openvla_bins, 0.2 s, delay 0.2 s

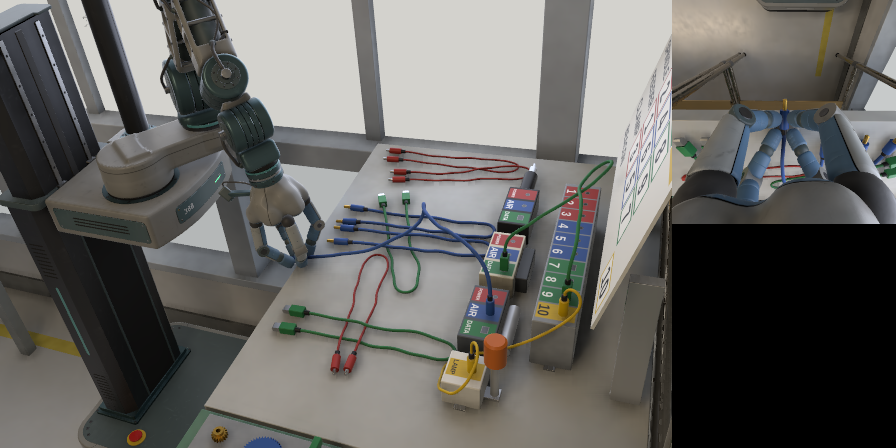R -69 55 1225, 29 81 51, 89 -42 18, 16, tips 0 -17 157, 19 0 157, 0 17 157, -17 0 156. Base. Camera 1634, -12 -80 -59

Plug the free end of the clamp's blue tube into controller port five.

127 130 130 119 145 107 24 128 128 128 128 128 128 128 128 128 128 128 128 128 128 128
